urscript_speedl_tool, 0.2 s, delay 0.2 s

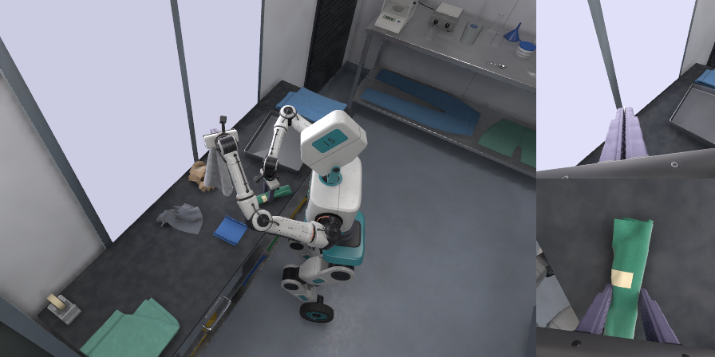R 90 1618 1179, 0 100 0, -45 0 89, 44. L -168 1133 1152, -29 53 80, 94 -1 35, 3. Base. Camera 1639, 4 78 62, 100 -6 0

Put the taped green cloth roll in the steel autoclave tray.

speedl(in_tool([-0.020, 0.036, -0.037, 0.01, -0.03, 0.12]), a=5) # right
rq_move(175) # right
speedl(in_tool([0.000, 0.000, 0.000, 0.00, 0.00, 0.00]), a=5) # left
rq_move(255) # left
set_base([0.000, 0.000, 0.00])
